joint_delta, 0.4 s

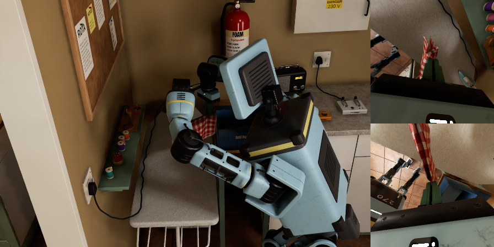R joints 148 33 -86 102 121 -104 19, 420 -131 1170, 0 -1 -100, 82 -57 0, 3. L joints 144 14 -85 81 -73 95 -55, 515 9 1170, 17 -12 -98, 80 -56 21, 4. Torso joints 403. Base. Camera -98 1371 2095, 33 -78 -52, -93 -36 -6

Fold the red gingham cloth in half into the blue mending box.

R500502500502501500500497 L501498500500500500501502 B498496473
